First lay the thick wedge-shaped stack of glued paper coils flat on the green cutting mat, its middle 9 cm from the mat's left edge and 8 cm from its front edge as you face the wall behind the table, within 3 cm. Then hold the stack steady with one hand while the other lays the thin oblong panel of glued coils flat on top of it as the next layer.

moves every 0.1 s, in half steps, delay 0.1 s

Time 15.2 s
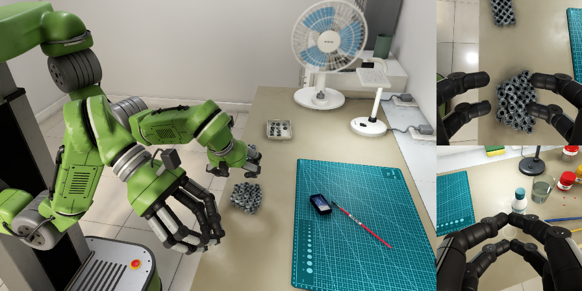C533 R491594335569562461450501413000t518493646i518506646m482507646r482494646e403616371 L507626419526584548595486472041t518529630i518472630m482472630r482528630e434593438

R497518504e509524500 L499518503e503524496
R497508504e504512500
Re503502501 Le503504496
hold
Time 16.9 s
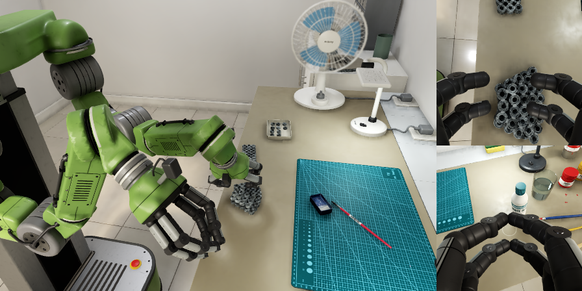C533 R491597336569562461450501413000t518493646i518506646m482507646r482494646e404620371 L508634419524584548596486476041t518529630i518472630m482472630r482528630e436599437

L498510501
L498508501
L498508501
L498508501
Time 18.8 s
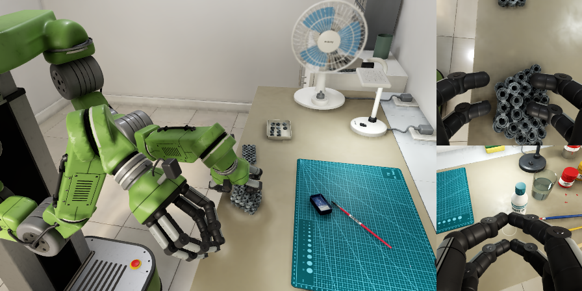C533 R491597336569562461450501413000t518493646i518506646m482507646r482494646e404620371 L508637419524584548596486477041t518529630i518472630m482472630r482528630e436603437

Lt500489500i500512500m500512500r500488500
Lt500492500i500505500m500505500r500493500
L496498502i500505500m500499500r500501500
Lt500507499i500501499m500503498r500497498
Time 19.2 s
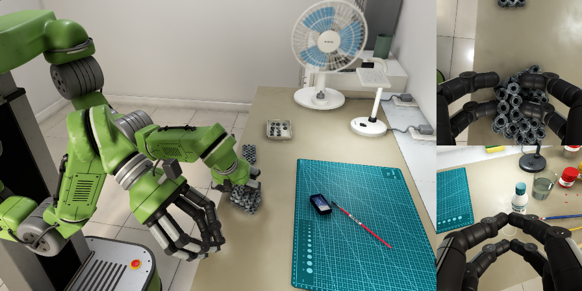C533 R491597336569562461450501413000t518493646i518506646m482507646r482494646e404620371 L508637419524584549596486477018t518517630i518482630m482480631r482520631e436602437

Lt500506499i500504498m500507497r500493497
Rr500504499 Lt500502499i500506497m500510496r500490496
Lt500498498
Lt500498499
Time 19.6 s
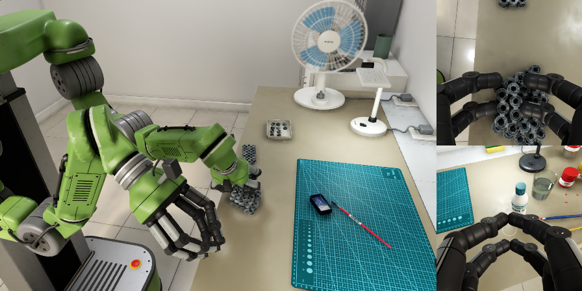C533 R491597336569562461450501413000t518493646i518506646m482507646r482494646e404620371 L508637419524584549596486477018t518521629i518486628m482480630r482520631e436602437

L498494501
L498488501
L499480503r500490496
L499476503
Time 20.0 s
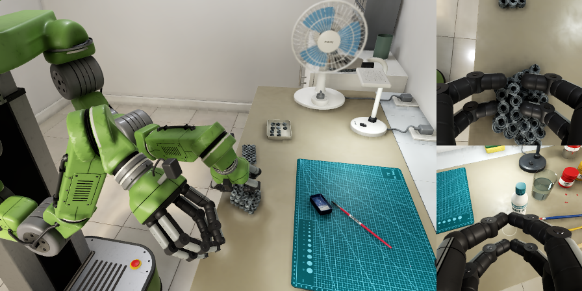C533 R491597336569562461450501413000t518493646i518506646m482507646r482494646e404620371 L508636419524584549596486477013t518519628i518489627m482480630r482520631e436602437

L498472501
L498472501
L498478501
L499486503
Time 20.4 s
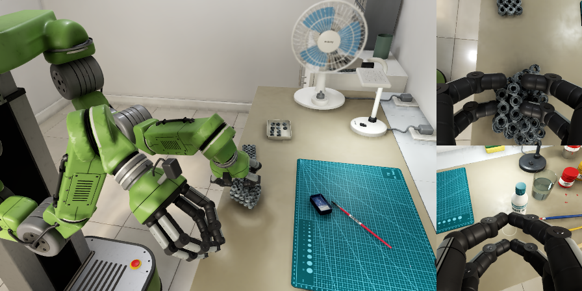C533 R491597336569562461450501413000t518493646i518506646m482507646r482494646e404620371 L508631419524584549596486477013t518519628i518490627m482480630r482520631e436598437

hold
hold
hold
L504496503500504500500
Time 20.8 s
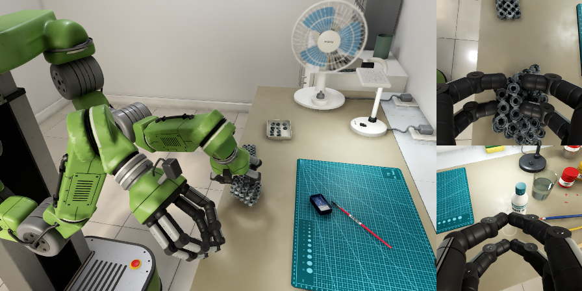C533 R491597336569562461450501413000t518492646i518506646m482507646r482494646e404620371 L508630419524584549596486477013t518519628i518490627m482480630r482520631e436597437

L512496505500510500500
L526492507500518500500
L538492510500526500500
L548490512499532498500
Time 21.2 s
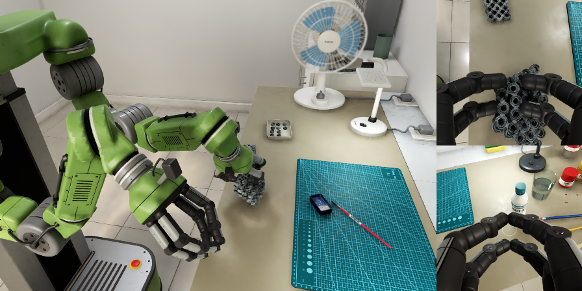C533 R491597336569562461450501413000t518493646i518506646m482507646r482494646e404620371 L512629420527584547594487469013t518519628i518490627m482480630r482520631e437598437

L555490515499536498500
L557490516499540498500
L557492516500540500500
L557496516500540500500
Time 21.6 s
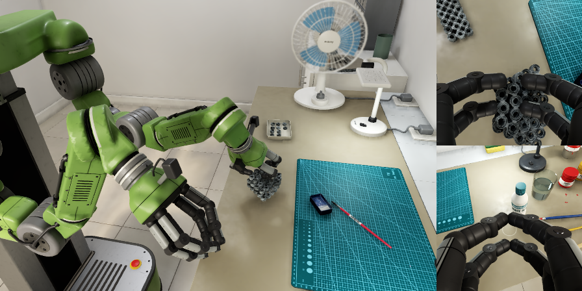C533 R491597336569562461450501413000t518493646i518506646m482507646r482494646e404620371 L524627422539584538583486446013t518519628i518490627m482480630r482520631e440601440

L559498515499540498500
L559498515499540498500
L559498515499540498500
L560498517497540499500
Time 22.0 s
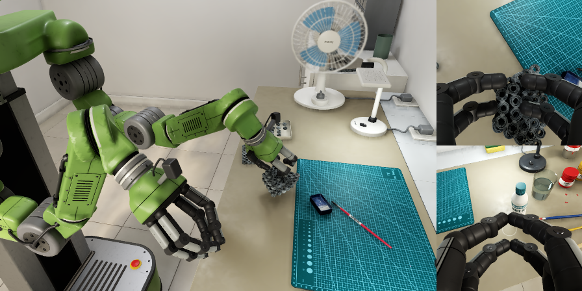C533 R491597336569562461450501413000t518493646i518506646m482507646r482494646e404620371 L536627425547584526565487425013t518519628i518490627m482480630r482520631e444604444

L559498515497540499500
L559496515499542498500
L559498515499542498500
L560498517499540498500
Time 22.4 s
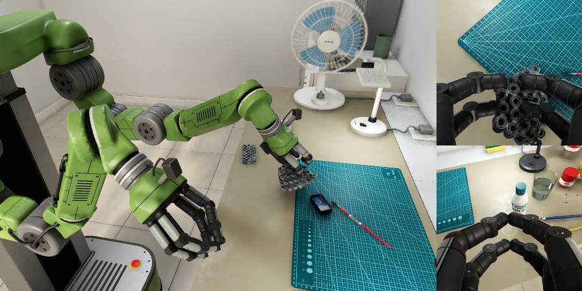C533 R491597336569562461450501413000t518493646i518506646m482507646r482494646e404620371 L549627427552584512541487410013t518519628i518490627m482480630r482520631e450603448

Rr500503499 L560500517499540498500
L560498517499540498500
Rr500503498 L559498515497540499500
L559498515498540501500
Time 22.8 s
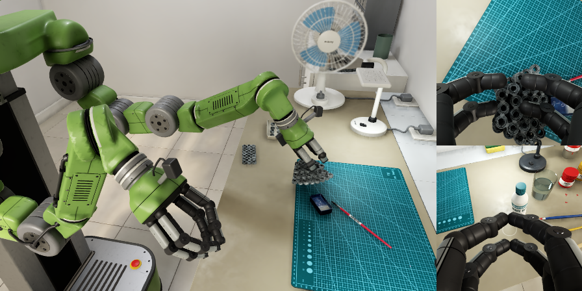C533 R491597336569562461450501413000t518493646i518506646m482507646r482494646e404620371 L562627430554584497515487402013t518519628i518490627m482480630r482520631e457600453

L557500516500540500500
L549504514499534498500
L538512510499526498500
L523522506499518498500
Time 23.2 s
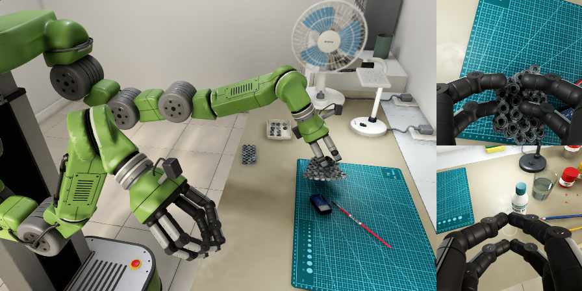C533 R491597336569562461450501413000t518493646i518506646m482507646r482494645e404620371 L573628432551584483490486401013t518519628i518490627m482480630r482520631e466591458

L512528505499510498500
L502528504
L498524501
L496520500
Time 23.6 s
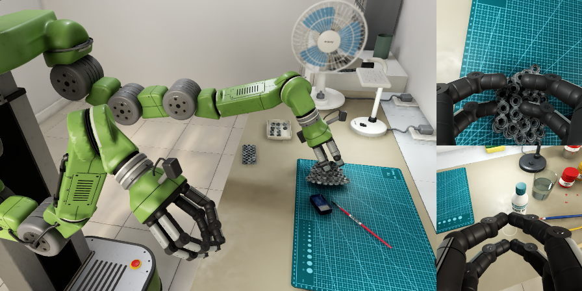C533 R491597336569562461450501413000t518493646i518506646m482507646r482494645e404620371 L576634433550584480484486402013t518519628i518490627m482480630r482520631e469590460

L497512499
L497506499
hold
hold
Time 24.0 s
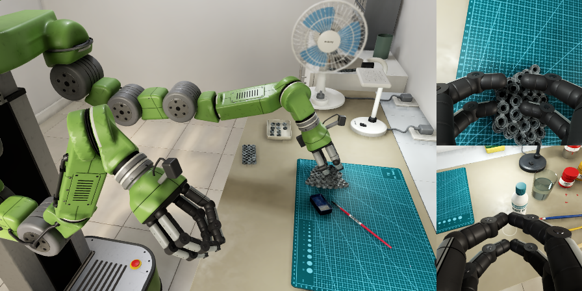C533 R491597336569562461450501413000t518493646i518506646m482507646r482494645e404620371 L576637433550584480484486402013t518519628i518490627m482480631r482520631e469592460

hold
hold
hold
L495498498
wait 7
Lr500491496
L498496501t500502501i500496501m500505498r500494497
Lt500504502i500490503m500499500r500500499
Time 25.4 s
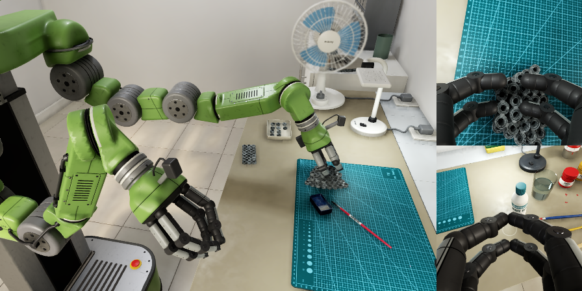C533 R491597336569562461450501413000t518493646i518506646m482507646r482494645e404620371 L576637432550584480484486402013t518519628i518490627m482480631r482520631e469593460

Lt500505502i500487503m500496500r500504499
Lm500495500r500505500
L496496500i500494501
L496492500m500498500r500502500
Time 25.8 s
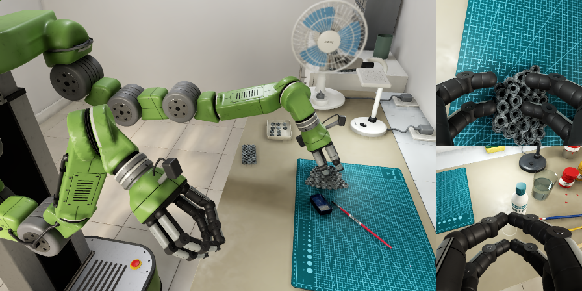C533 R491597336569562461450501413000t518493646i518506646m482507646r482494645e404620371 L576636432550584480484486402029t518524631i518478630m482477631r482523630e469592460

L496486502
Rr500504499 L498472501
L496462502m500501500
L492456502497498504500
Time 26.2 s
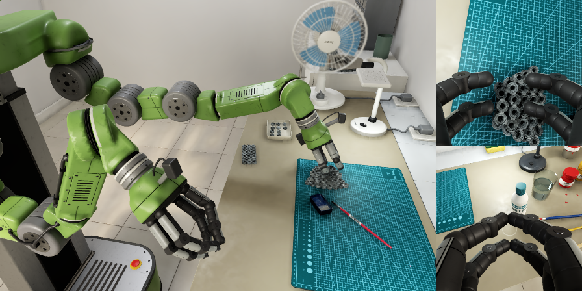C533 R491597336569562461450501413000t518493646i518506646m482507646r482494646e404620371 L576634432550584480484486402032t518524631i518476631m482475631r482525631e469591460

L487458504496492506500e504480503
L478468509493486513500e502488504
L469482513490480516500e498496505
L464492518489476519500e496496509
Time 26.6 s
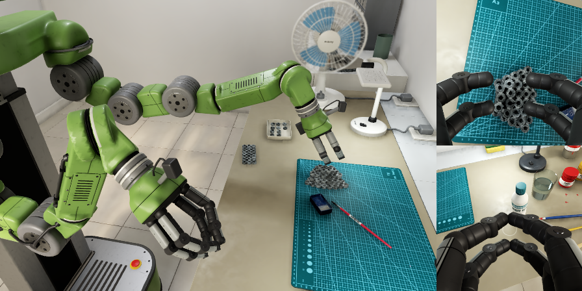C533 R491597336569562461450501413000t518493646i518506646m482507646r482494646e404621371 L573626433548586480489483402032t518524631i518476631m482476631r482525631e469588460

L461498520488472521500e496498509
L459500520487472522500e498500510
L458500519487470522500
L458500519487470522500
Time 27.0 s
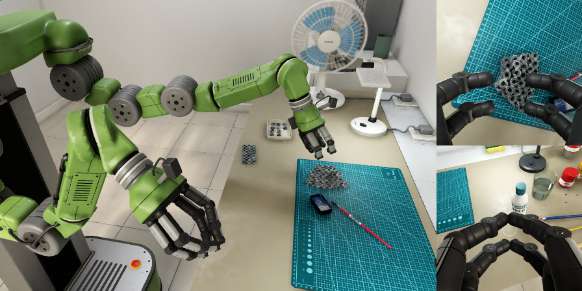C533 R491597336569562461450501413000t518493646i518506646m482507646r482494646e404620371 L566626437539590480511474404032t518524631i518476631m482476631r482525631e468589462

L458502519487472524500
L459502520486472525500
L461500520485472523500
L461500520487472522500
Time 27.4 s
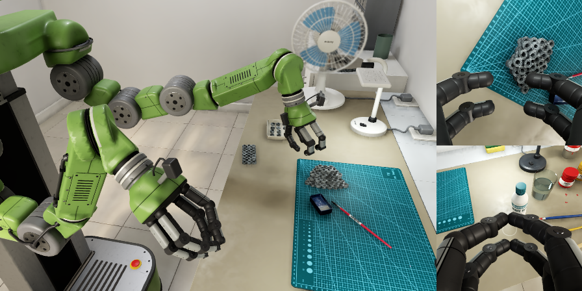C533 R491597336569562461450501413000t518493646i518506646m482507646r482494646e404620371 L557626441529593478534469411032t518524631i518476631m482476631r482525630e466589465

L458502519487472522500
L458502519487472524500
L459502520487472522500
L459500520487472522500
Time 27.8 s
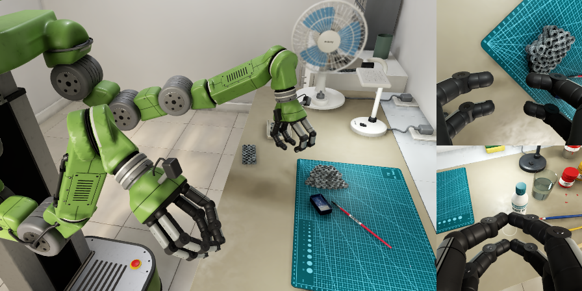C533 R491597336569562461450501413000t518493646i518506646m482507646r482494646e404620371 L549627444519595474556468424032t518524631i518476631m482476631r482525630e464591468

L459502520487472522500
L458500519487472524500
L458502519486472525500
L459502520485472523500
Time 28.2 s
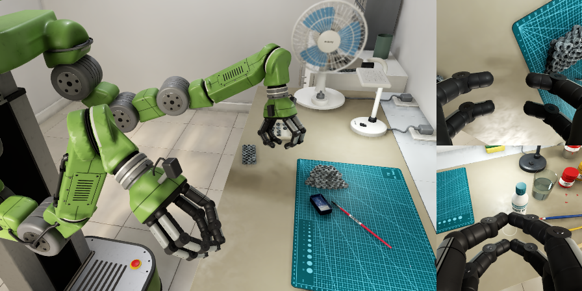C533 R491597336569562461450501413000t518493646i518506646m482507646r482494646e404620371 L541627448510594468575471440032t518524631i518476631m482476631r482525630e461593472

L459502520487472522500
L459502520487472522500
L458502519487472522500
L458502519487472522500
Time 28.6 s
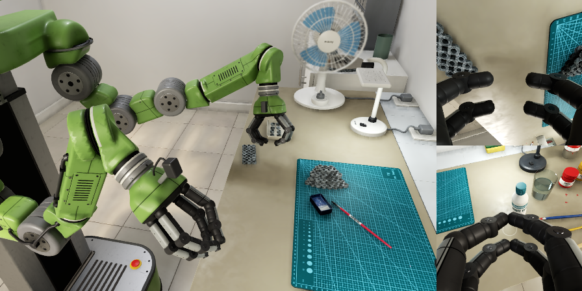C533 R491597336569562461450501413000t518493646i518506646m482507646r482494646e404620371 L533628452503591459589479460032t518524631i518476631m482476631r482525630e458596476

Re504500498 L458502519487472524500e478504520
L461504520487474522500
L464506518487476520500
L470512512490480516500
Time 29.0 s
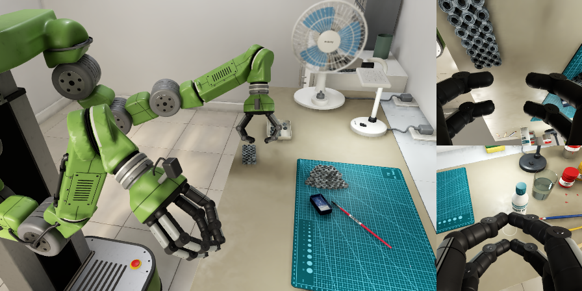C533 R491597336569562461450501413000t518493646i518506646m482507646r482494646e404620371 L524628456498587451598491480032t518524631i518476631m482476631r482525630e452598481

L478514509493486513500
L487514504496492509500
Rr500503499 L492512502
hold
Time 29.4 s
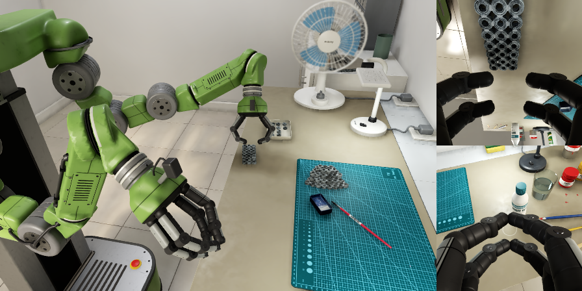C533 R491597336569562461450501413000t518493646i518506646m482507646r482494646e404621371 L520631458496584446600499492032t518524631i518476631m482476631r482525630e449602483

Rr500503498
hold
hold
Rr500503499 L496502502t500506500i500494500m500494500r500505500
L497508504t500510503i500490503m500490503r500510503
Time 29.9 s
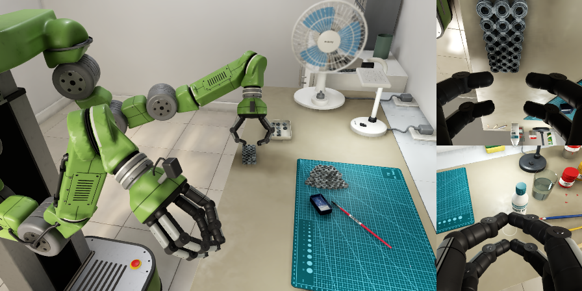C533 R491597336569562461450501413000t518493646i518506646m482507646r482494645e404621371 L520632458496584445600500492032t518524631i518476631m482476631r482525630e449603483

L496512504
L494516505
L492516506
L492516506502498499500
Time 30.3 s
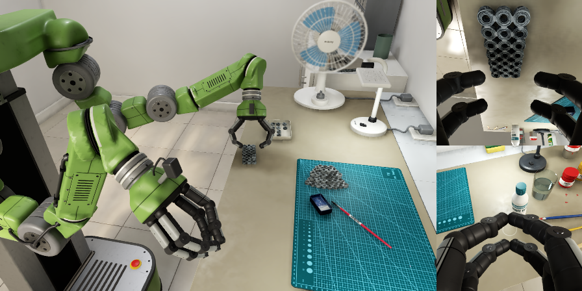C533 R491597336569562461450501413000t518493646i518506646m482507646r482494646e404621371 L519635459496584445600500492051t518534634i518466633m482467633r482534633e448604483

L494516505
L495516503
L496514502
L498512501
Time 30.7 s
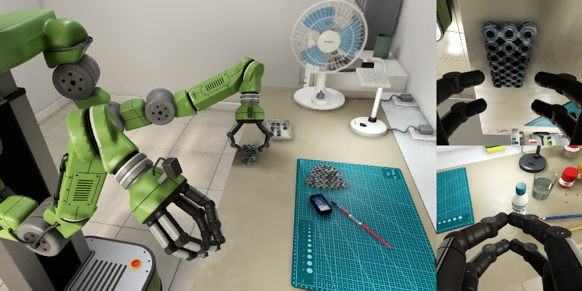C533 R491597336569562461450501413000t518493646i518506646m482507646r482494646e404621371 L518638460496584446600500493052t518534634i518466633m482466634r482534633e447607483

Rr500504499 L500508500
L497506499
L497502499
L497500499
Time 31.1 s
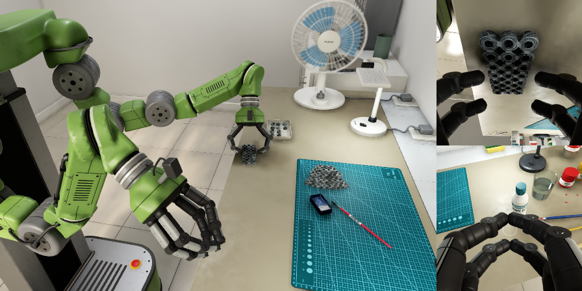C533 R491597336569562461450501413000t518493646i518506646m482507646r482494646e404621371 L518641460496584446600500493052t518534634i518466633m482466634r482534633e447609483

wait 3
Lt500497497i500503497m500502497r500497497
L497500499t500491497i500508497m500508497r500491497
L497502499t500488498i500512498m500512498r500488498
Li500511499m500510499r500490499
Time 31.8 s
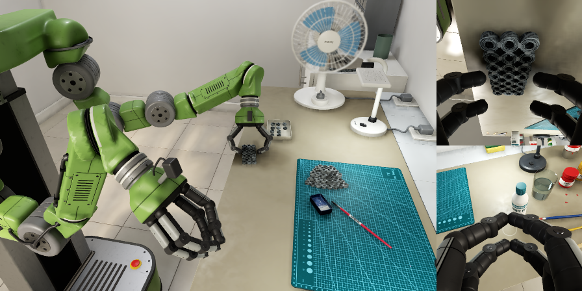C533 R491597336569562461450501413000t518493646i518506646m482507646r482494646e404621371 L518641460496584446600500493045t518530631i518469631m482469631r482531631e447609483

Lt500496499i500501499m500504499r500496499
Lt500494497i500505497m500500498
Lt500491496i500508496m500503498r500497498
Li500511496m500504498r500496498
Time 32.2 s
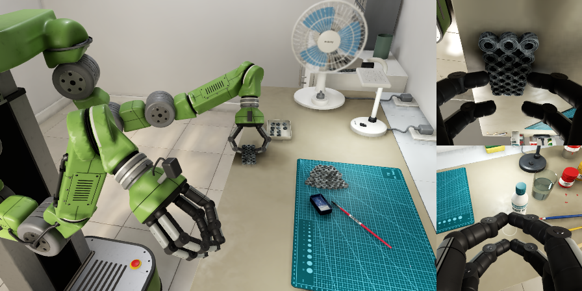C533 R491597336569562461450501413000t518493646i518506646m482507646r482494646e404621371 L518641460496584446600500493038t518525631i518471631m482477630r482523630e447609483

L498500501i500512496m500504498r500496498
hold
L498496501
L499492498
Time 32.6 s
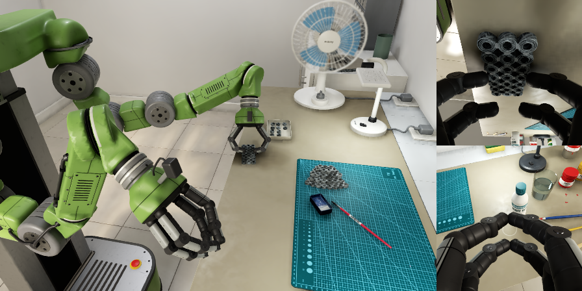C533 R491597336569562461450501413000t518493646i518506646m482507646r482494646e404621371 L518641460496584446600500493038t518525631i518471631m482481628r482519628e447609483

L499482498
L497474499
L498470501
L498472501
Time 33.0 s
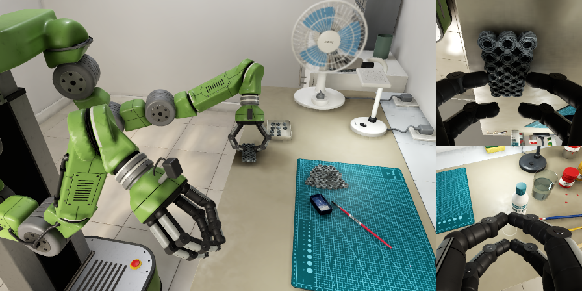C533 R491597336569562461450501413000t518493646i518506646m482507646r482494646e404621371 L518638460496584446600500493038t518524632i518471631m482481627r482518628e447607483

L498478501
L497486499
L497492499
hold
